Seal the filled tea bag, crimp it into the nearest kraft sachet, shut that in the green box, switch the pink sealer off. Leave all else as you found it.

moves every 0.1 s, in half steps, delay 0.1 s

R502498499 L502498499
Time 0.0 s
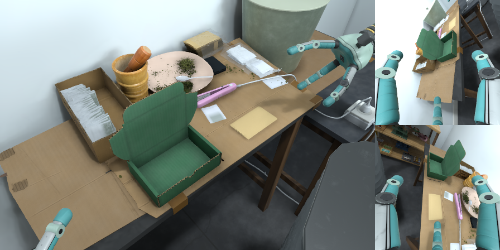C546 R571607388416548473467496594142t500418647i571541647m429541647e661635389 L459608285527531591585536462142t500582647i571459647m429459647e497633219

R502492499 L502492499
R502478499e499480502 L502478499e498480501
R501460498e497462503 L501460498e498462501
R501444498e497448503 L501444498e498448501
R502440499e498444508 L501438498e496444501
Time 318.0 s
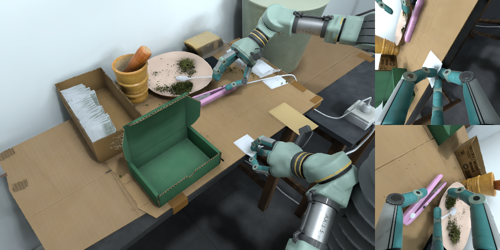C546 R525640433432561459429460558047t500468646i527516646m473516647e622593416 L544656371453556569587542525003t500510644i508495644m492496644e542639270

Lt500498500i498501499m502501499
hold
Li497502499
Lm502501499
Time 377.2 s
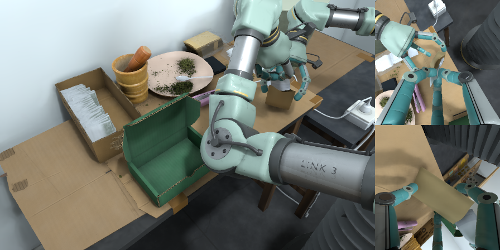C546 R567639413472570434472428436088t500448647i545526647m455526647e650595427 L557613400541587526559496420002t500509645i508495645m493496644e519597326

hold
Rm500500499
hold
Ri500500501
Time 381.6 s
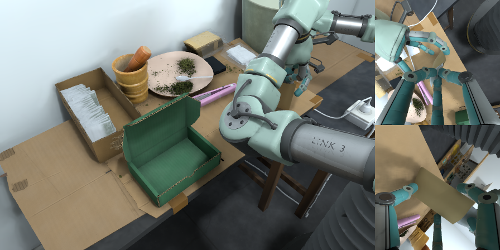C546 R569638416459555427473416452089t500448647i545526647m455526647e655600426 L565619407514596525557513419002t500509645i508495645m493496644e528595337

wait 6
Ri499500500
hold
Ri499500500
Ri500499500m502500500
hold
hold
Ri499500500
hold
hold
Rm501499500
hold
hold
Rm501500500
hold
Ri500501500
hold
hold
hold
Ri499500500
Rm500500499
Rm500500499
Ri499499500m500501500
Rm500500501
hold
hold
hold
hold
hold
Rm501500500
hold
Ri498499500
hold
Rm502499500
Rm502499499
hold
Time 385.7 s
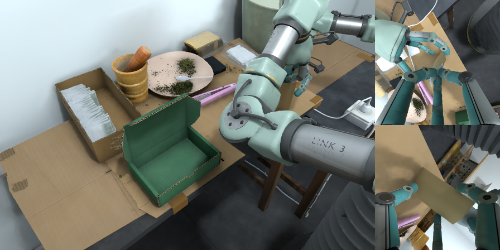C546 R569638416459555427473416452089t500448647i545526647m455526647e655600426 L565619407514596525557513419002t500509645i508495645m493496644e528595337

hold
hold
hold
hold
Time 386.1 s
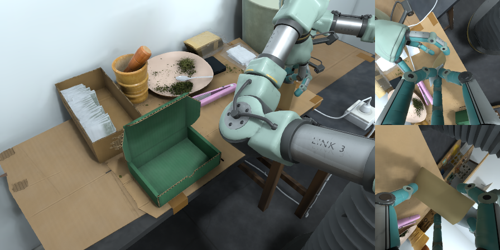C546 R569638416459555427473416452088t500448647i545526647m456526646e655599426 L565619407514596525557513419002t500509645i508495645m493496644e528595337

Ri499500500
Rm500500501
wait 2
Ri500499499m501500500
hold
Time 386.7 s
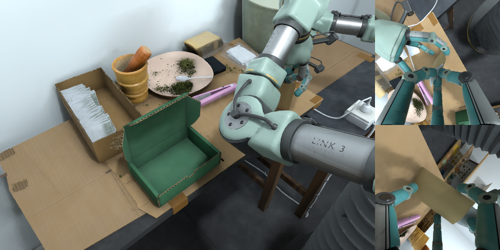C546 R569638416459555427473416452088t500448647i545526646m455526647e655600426 L565619407514596525557513419002t500509645i508495645m493496644e528595337

hold
hold
Ri499500501
hold
hold
hold
Ri499500500
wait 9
Rm500501499
hold
hold
Rm501500500
hold
hold
hold
Rm501499501
hold
hold
hold
hold
hold
hold
hold
hold
Rm501500500
hold
hold
hold
Rm501500499
hold
Ri499500499
Rm501500500
hold
Ri499500500
hold
hold
Ri499500501
Rm501500501
hold
hold
hold
hold
hold
hold
hold
Lm502501499
Rm501500499 Lt500499500i499501500m500500501
Lt500505501i504498501m495497502
Lt500507501i506497502m494496502
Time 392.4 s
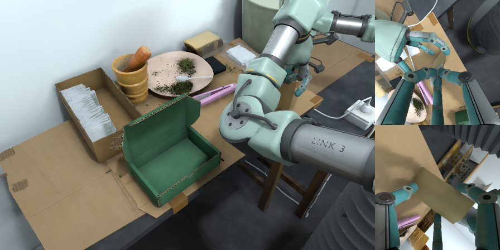C546 R569638416459555427473416452088t500448647i545526647m455526647e655600426 L565619407514596525557513419003t500509645i508495645m492496645e528595337

hold
Lt500503501i503498501m497498501
Lt500504500i504497500m496498500
Ri499499499 Lt500503500i503498500
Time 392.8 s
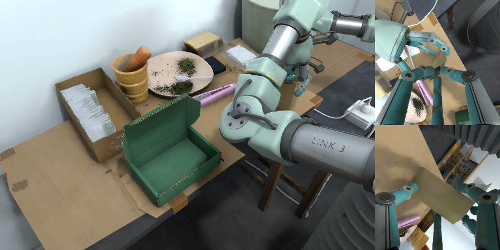C546 R569638416459555427473416452088t500448647i545526647m455526646e655600426 L565619407514596525557513419016t500516646i514492646m487492646e528595337

hold
hold
L499496496t500502500i502499500m498499500
Rm500500501 L499490496
Ri500500501 L497484495t500504500i503498500m497498500
